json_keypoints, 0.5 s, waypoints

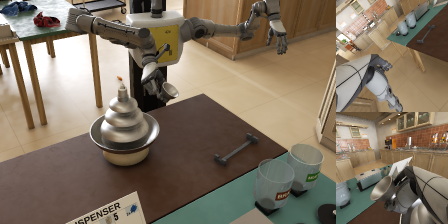R 751 -204 330, 55 36 -75, 68 -71 16, 26, tips 14 20 134, 18 76 135, 7 49 67, -11 47 60. L 386 576 293, 0 0 -100, -100 0 0, 104, tips 9 10 133, 25 -112 135, 7 -113 135, -11 -113 131. Base. Camera 1855 -613 1022, -78 30 -55, 35 94 2
{"right": {"points": [684.5, -247.2, 420.2, 735.3, -187.5, 326.5, 766.8, -220.3, 334.0], "thumb": [13.6, 20.1, 134.0], "index": [17.6, 76.1, 135.0], "middle": [7.1, 48.6, 67.4], "ring": [-10.7, 46.8, 60.2]}, "left": {"points": [386.1, 576.1, 412.5, 324.0, 575.8, 292.6, 447.7, 575.8, 292.4], "thumb": [8.8, 9.9, 133.1], "index": [24.9, -112.5, 134.8], "middle": [6.5, -112.5, 135.3], "ring": [-11.3, -113.2, 131.3]}, "base": [0.0, 0.0, 0.000]}

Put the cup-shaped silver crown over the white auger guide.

{"right": {"points": [603.8, -362.0, 468.3, 684.4, -287.7, 417.3, 702.2, -312.5, 418.4], "thumb": [17.6, 49.0, 126.9], "index": [20.4, 49.4, 126.7], "ring": [-10.6, 46.9, 60.2]}, "left": {"points": [385.8, 576.0, 412.5, 323.9, 575.9, 292.6, 447.6, 575.9, 292.5]}, "base": [-0.1, 0.0, 0.000]}
